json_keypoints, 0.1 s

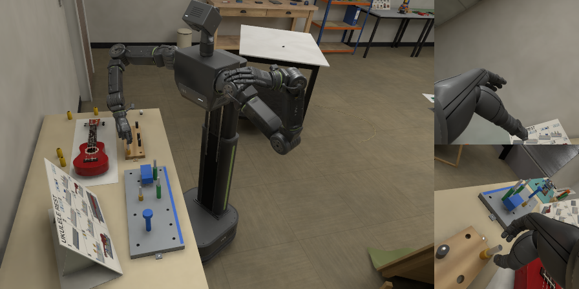R 381 -185 929, 0 0 -100, 27 96 0, 32, tips 13 17 104, 20 61 106, 6 62 106, -8 34 56, -18 33 50. L 312 382 1432, 56 -64 -53, -66 4 -75, 81, tips 13 10 103, 18 -89 104, 3 -90 105, -11 -90 102, -24 -88 86. Base. Camera 1039 948 1844, -62 -52 -58, -69 72 9
{"right": {"points": [380.6, -185.2, 1049.2, 373.4, -210.5, 929.2, 387.7, -160.1, 929.1], "thumb": [12.6, 16.7, 104.4], "index": [19.6, 61.4, 105.6], "middle": [5.7, 62.0, 105.6], "ring": [-8.2, 33.8, 55.6], "little": [-18.4, 33.4, 49.5]}, "left": {"points": [244.5, 458.3, 1496.0, 278.3, 384.0, 1394.7, 345.2, 380.1, 1469.7], "thumb": [12.6, 10.4, 103.3], "index": [17.7, -89.0, 104.2], "middle": [3.4, -89.5, 105.2], "ring": [-10.5, -90.1, 102.1], "little": [-23.7, -87.9, 85.7]}, "base": [0.0, 0.0, 0.000]}

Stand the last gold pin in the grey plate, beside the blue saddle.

{"right": {"points": [380.1, -185.7, 1011.7, 373.0, -211.0, 891.7, 387.3, -160.6, 891.6], "thumb": [12.7, 16.4, 104.4], "middle": [5.7, 61.9, 105.6], "little": [-18.1, 33.3, 48.9]}, "left": {"points": [245.0, 458.1, 1496.0, 278.7, 383.8, 1394.6, 345.6, 380.0, 1469.6]}, "base": [0.2, 0.1, 0.000]}
